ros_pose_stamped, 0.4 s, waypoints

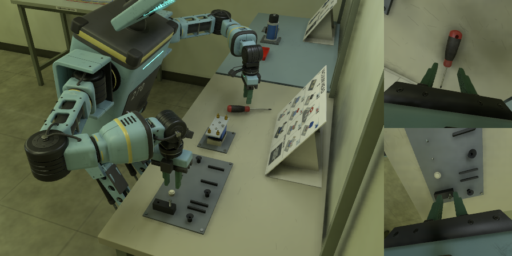R 371 -348 106, 0 1 -100, 100 -1 0, 26. L 454 299 70, 0 0 -100, -44 90 0, 48. Base. Camera 694 -1068 856, -28 77 -57, 94 35 1
right_pose: {position: {x: 0.3707, y: -0.3480, z: 0.1062}, orientation: {x: -0.711, y: -0.703, z: -0.004, w: 0.002}}
right_gripper: {position: 0.0257}
left_pose: {position: {x: 0.4542, y: 0.2986, z: 0.0701}, orientation: {x: -0.224, y: 0.975, z: -0.001, w: 0.001}}
left_gripper: {position: 0.0481}
base: {forward: 0.0000, left: 0.0000, turn_left: 0.000}

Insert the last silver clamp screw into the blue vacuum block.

right_pose: {position: {x: 0.3717, y: -0.3702, z: 0.0792}, orientation: {x: -0.711, y: -0.703, z: -0.003, w: 0.001}}
left_pose: {position: {x: 0.4546, y: 0.2988, z: 0.0699}, orientation: {x: -0.224, y: 0.975, z: -0.001, w: 0.001}}
base: {forward: 0.0001, left: 0.0000, turn_left: 0.000}
